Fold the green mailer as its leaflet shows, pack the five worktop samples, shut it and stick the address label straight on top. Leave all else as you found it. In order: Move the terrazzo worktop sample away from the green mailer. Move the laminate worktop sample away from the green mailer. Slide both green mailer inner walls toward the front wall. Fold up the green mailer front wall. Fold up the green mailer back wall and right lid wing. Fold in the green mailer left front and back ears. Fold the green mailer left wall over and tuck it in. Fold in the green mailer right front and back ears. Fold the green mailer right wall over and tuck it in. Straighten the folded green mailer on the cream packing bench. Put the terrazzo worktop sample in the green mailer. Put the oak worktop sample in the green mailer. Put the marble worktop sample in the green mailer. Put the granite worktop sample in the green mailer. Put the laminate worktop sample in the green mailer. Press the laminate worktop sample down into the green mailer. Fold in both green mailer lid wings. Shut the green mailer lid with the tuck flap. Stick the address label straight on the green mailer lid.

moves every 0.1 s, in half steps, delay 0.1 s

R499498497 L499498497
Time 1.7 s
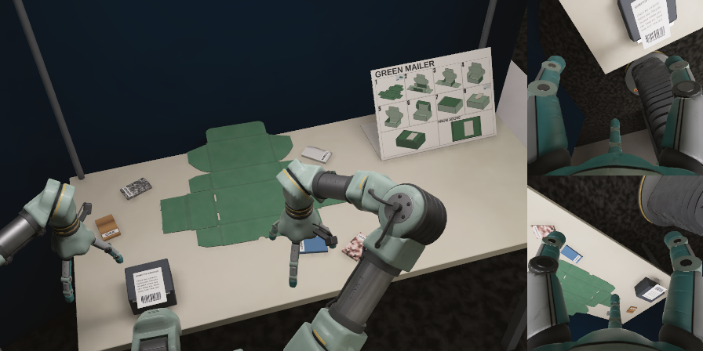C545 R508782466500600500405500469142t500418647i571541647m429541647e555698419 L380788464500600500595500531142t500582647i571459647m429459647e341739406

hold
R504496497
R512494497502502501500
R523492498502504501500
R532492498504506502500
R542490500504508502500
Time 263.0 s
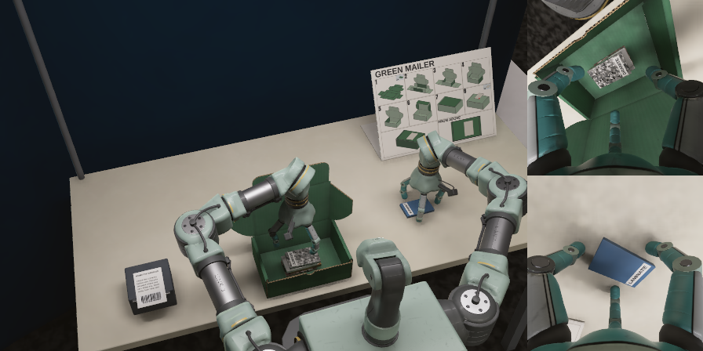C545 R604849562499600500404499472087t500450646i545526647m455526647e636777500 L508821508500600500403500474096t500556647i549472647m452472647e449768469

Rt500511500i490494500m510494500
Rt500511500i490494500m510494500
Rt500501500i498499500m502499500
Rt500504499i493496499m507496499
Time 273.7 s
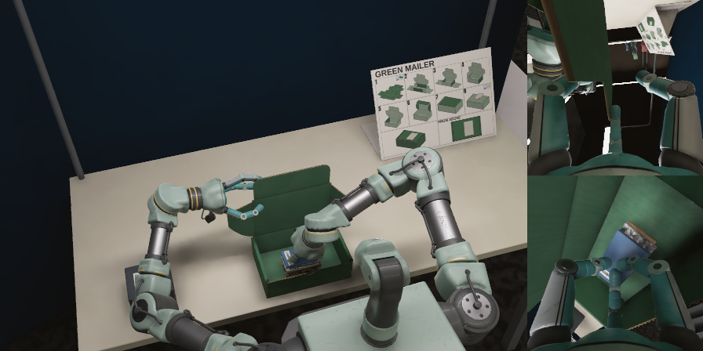C545 R510837509479590538523542412000t500491639i506502637m494501637e584760508 L481791525594518530466534588069t500542647i536479646m462479646e422807442

Rt500486508i515510510 L504494491543504516500
L503496493543506516500m501499500
Rt500496502i510506505m492505504 L503496495545506517500
Ri509507505m495504503 L504498495545506517500m502499501
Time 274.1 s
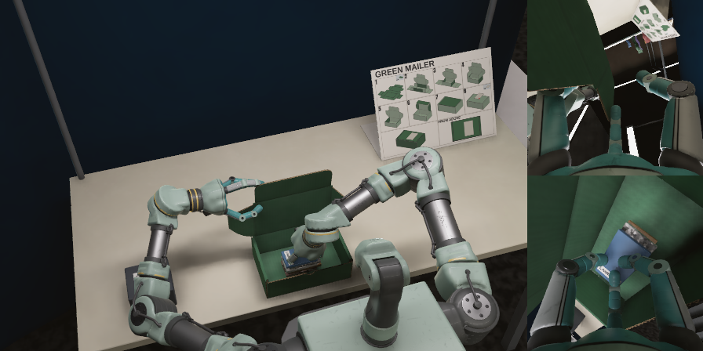C545 R510836509479590539523543413022t500478646i514507643m483509645e584760508 L481790523593518531467507594070t500542647i536477646m462480646e422807440

Rt500500499i509507504m495505502 L505500494546504520500i501503501
Ri510508504m495505502 L505502489546502520500m505498501
Rt500499500i511509504m495505502 L504508486547502522500i501506500m506497500
Rt500499501i511509505 L505512485548500525500i501506500m507497500
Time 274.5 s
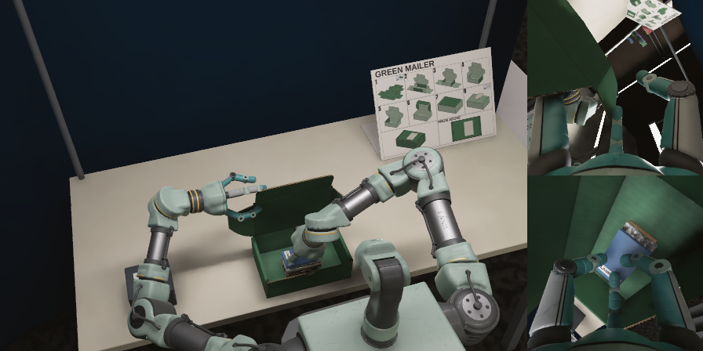C545 R509836509479590539523543413025t500478646i516508644m481510646e585759508 L481790522592519534470479593072t500542647i534473647m459481647e421809438

Ri512510505m496504502 L505518485549498528500i502506500m508497500
Ri512510505m496504502 L506526483548496529500i503506500m510497500
Ri512511505m497504502 L503536484544494530500i505506500m509496499
Ri513511505 L502548486540492528500i506506500m509495499e494536462
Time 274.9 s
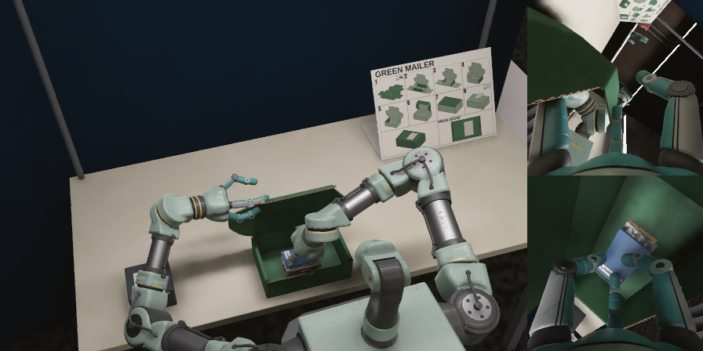C545 R509835509479590539523543413028t500477647i517509645m480511646e585759508 L482792519589522541475450583068t500542647i532477647m461481647e418811433

Ri514512506m497504502 L501548489529492523500i507506500
L501534494517494515500i508505500m509494499
Ri514512506
Ri514513505m498503501 Li508502500m507492498
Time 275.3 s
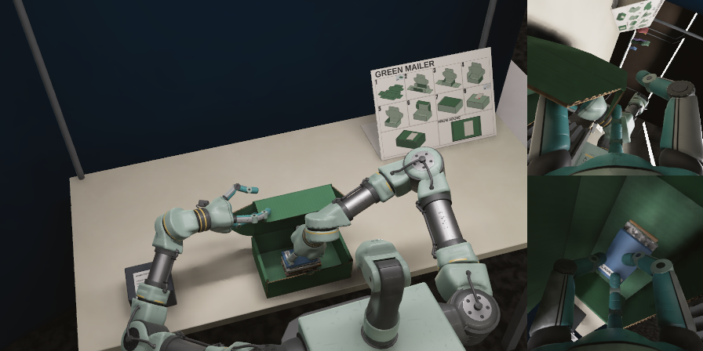C545 R509835509479590539523543413029t500477647i518510646m479512647e585759508 L482799517584525548478435573065t500542647i534481646m464481647e418815429

Ri515513505 Li508501501m505492499
Li508500500
Ri516514505m499502501 Lm503494500
L502504501i506499501
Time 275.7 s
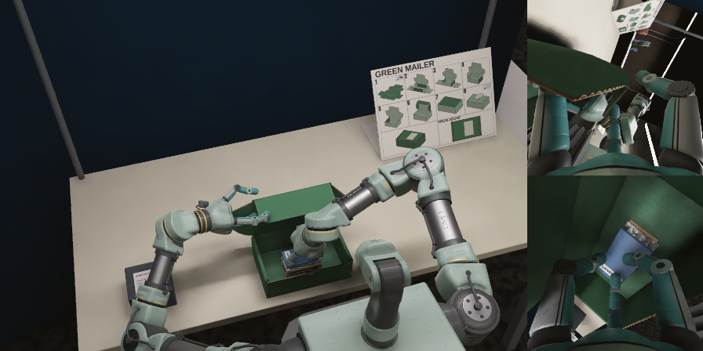C545 R509835509479590539523543413030t500477647i518510646m479513647e585759508 L482799517584525548478435573067t500542647i537481646m466478646e417816428

Rm499501500 L502504501497500501500t500495499i498501500m501498500
Ri516515505 L503508504490498498500t500487500i490504501m499501501
Ri517515505 L505510504481496493500i489504500
L506512505474494490500t500488500i489504500m499501500
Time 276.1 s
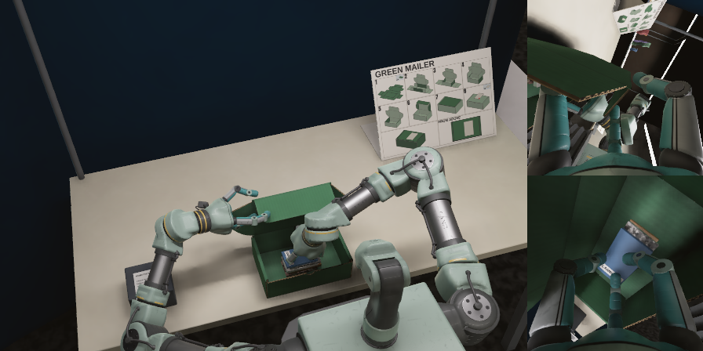C545 R509835509479590539523543413030t500477647i519510646m479513647e585759508 L481800518584526548477438575057t500532647i531483647m463480647e418815429

Rm501499500 L508514506472492489500t500494500i488505500m501499500
Ri517516506 L507514508470492488500t500495498i494503498m508502499
Ri517516505m501498499 L507514508472492489500t500487494i484509492m524511494
L506510505479494492500t500478489i475514484m537518486
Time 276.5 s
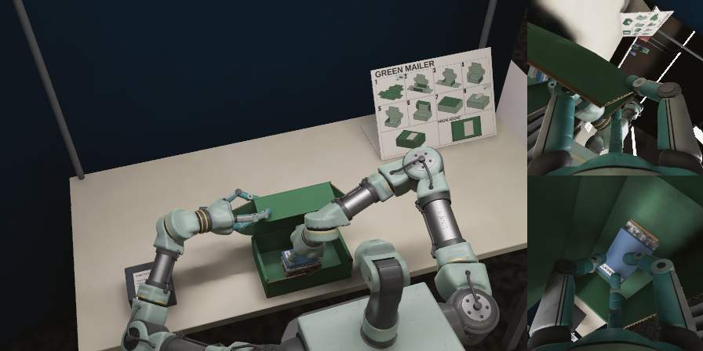C545 R509835509479590539523543413030t500477647i519510646m479512647e584759508 L482802519584528546469455584037t500524645i516490643m468483646e418815430

Ri518517506 L505508503t500475488i474515483m537519483
Ri518517505 L502508501t500478489i482511488m530516485
L500510500t500479490i491506496m519513490
Ri519517505 L498510499497500501500t500481492i495503500m515512493
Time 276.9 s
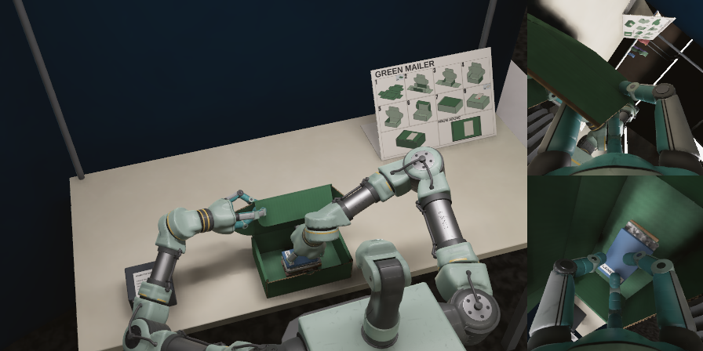C545 R509835509479590539523543413029t500477647i519511646m480511646e584759508 L483802519584528546468457584007t500514642i499500633m484489641e418815430

L500510500m514512492
Lt500485494i498503500m511511494
Ri519518505 Lt500491496i503500503m504508498
Lt500494498i507498505m499505500
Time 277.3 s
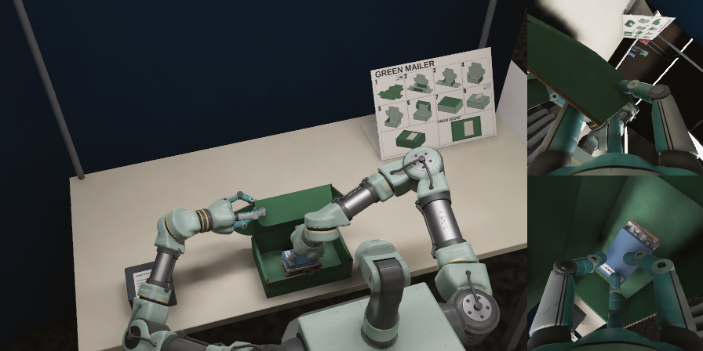C545 R509835509479590539523543413030t500477647i520511646m480511646e584759508 L482802519584528546468457584008t500514645i498501635m483490643e418815430

Lt500497499i510496507m495503502
Lt500499499i511495506m495501501
Lt500499500i509496505m495498502
Ri519518505 L507504499t500499499i509494504m498497501
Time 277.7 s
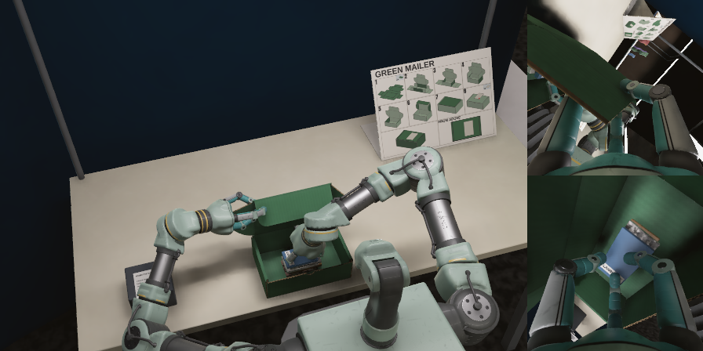C545 R509835509479590539523543413030t500477647i520511646m480511646e584759508 L482803519584529546468457584021t500517646i510495642m475490645e418815430

Li507495504m500496501
Lt500499500
Lt500499500i503498502
Ri519519506 Li502498501m502497500
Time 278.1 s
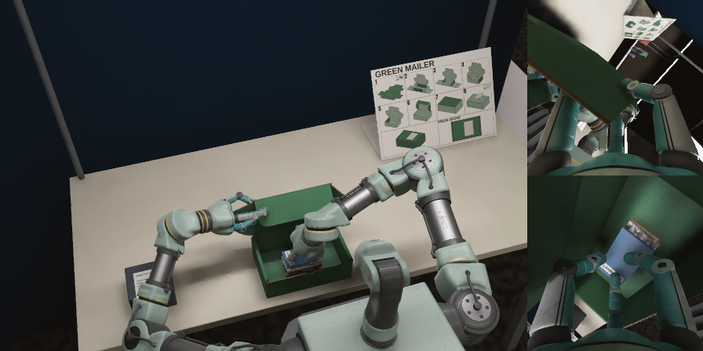C545 R509835509479590539523543413030t500477647i520511646m480511646e584759508 L482803519584529546468457585028t500518647i515491645m473488646e418815430

Lt500500499i502499501
L504500500501500503500t500500499m502498500
L502490496507502503500t500499500i500501500m501500500
L499478493513502506500t500501501i500500499m500501500
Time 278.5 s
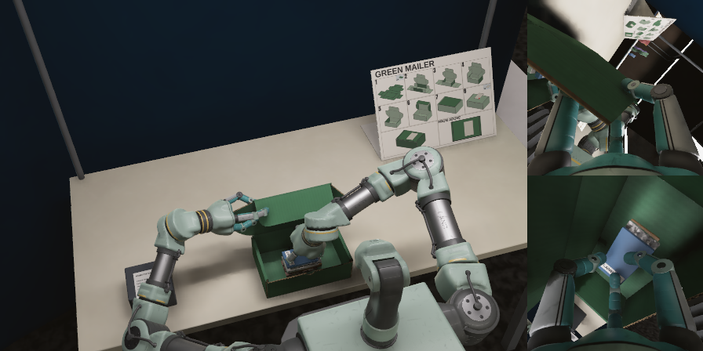C545 R509835509479590539523543413030t500477647i520511647m480511646e584759508 L482803519584529546469456584031t500519646i517490646m471487646e418815430

Ri519519505 L495468491517504506500t500502500i501499499m499500500
L494464490519504507500t500503500i503498500m498499500
L492464489521504508500t500506499i506496500m497497499
L485464484519504507500t500518499i514492501m490491500
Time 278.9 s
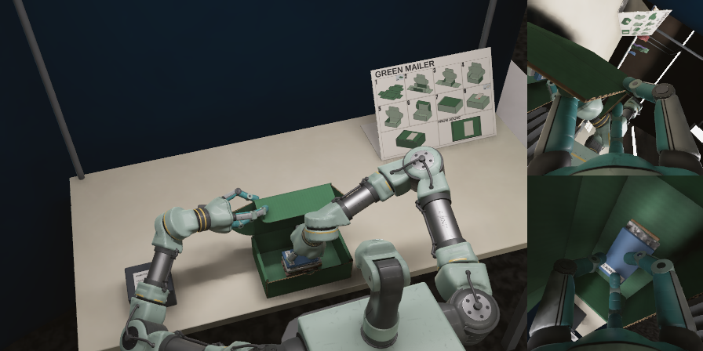C545 R509835509479590539523543413030t500477647i520511647m480511646e584759508 L480797517584527548473444579040t500525647i520488646m467485646e417814429

L467468476t500525498i517490501m484486499
L445472463t500517499i514492501m483485499
L419470451502500501500t500506500m492493500
Ri519519504 L403468443498500499500t500498501i504498500m500500501
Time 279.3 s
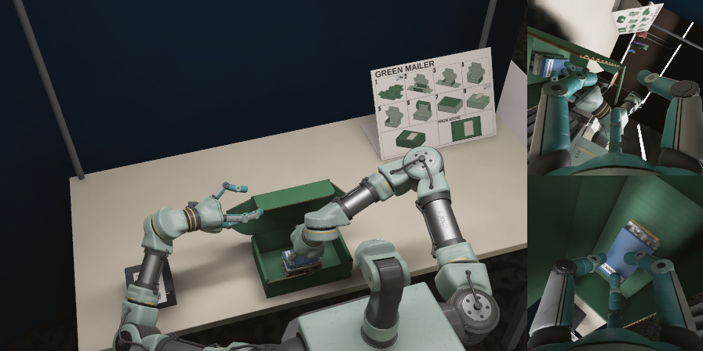C545 R509835509479590539523543413030t500477647i520511647m480511646e584759508 L472793512584526548474441577078t500545646i535480647m452472646e412811423

L396468444495500497500m506504501
L405478457485498495500m508505500
Ri518519504 L430498484468496489500m507504500
L456518513453494482500m507504500
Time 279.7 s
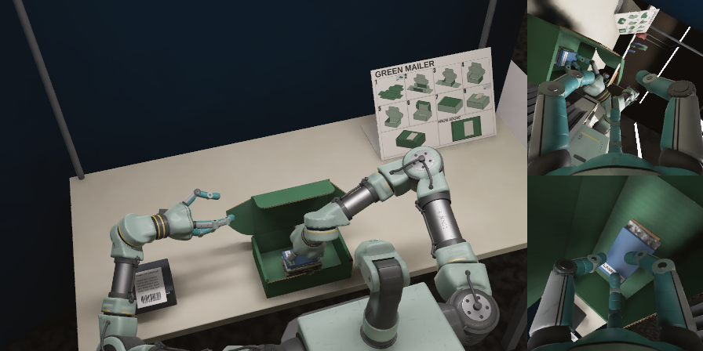C545 R509835509479590539523543413031t500477647i521512647m480511646e584759508 L455789505584527547471448581072t500542647i536479647m459476646e407805414

L477534535443492480500
L486540544439490480500
Ri518519505 L491540547438490482500
Ri518519505 L491540547436488481500
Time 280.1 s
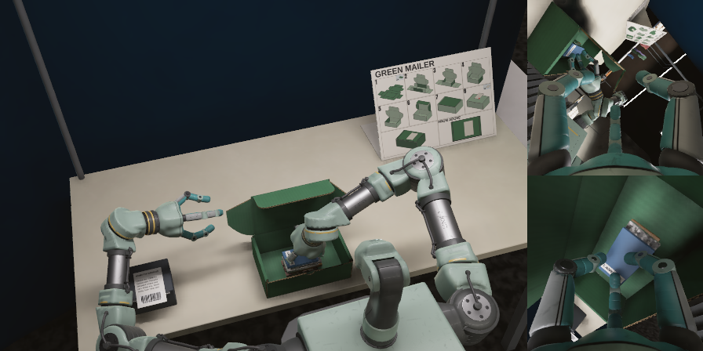C545 R509835509479590539523543413031t500477647i520512646m480511646e585759508 L451796511586532541463483591069t500542647i537479647m463479647e409802422

L491540547438488482500
L491542547437486483500
L493542548437486483500
L493542548436486485500
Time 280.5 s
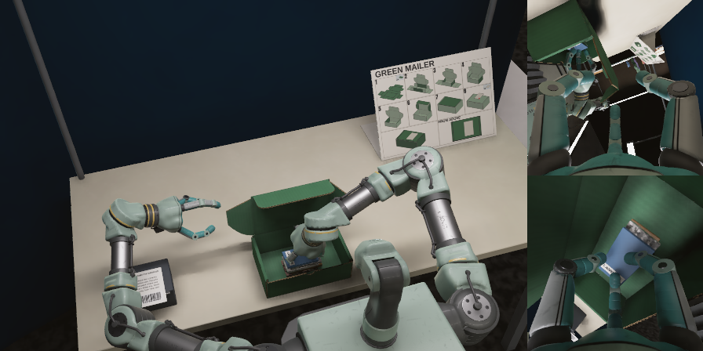C545 R509835509479590539523543413031t500477647i520512646m480511646e584759508 L449804519587537534456522587068t500542647i537479647m463479647e413799432

L493540548436486485500
L499538548439486489500
L522534548447486490500
L549526545459488494500
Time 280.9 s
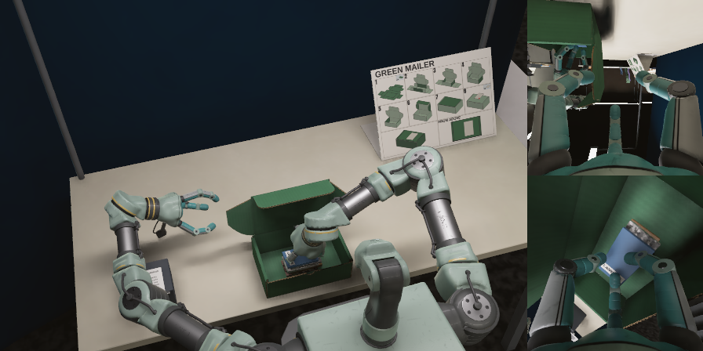C545 R509835509479590539523543413031t500477647i520512646m480511646e584759508 L449811528587541527453555570068t500542647i537479647m463479647e421794445

Ri517519506 L575516533475494497500
L584504513
L576498481
L559494450e473554450
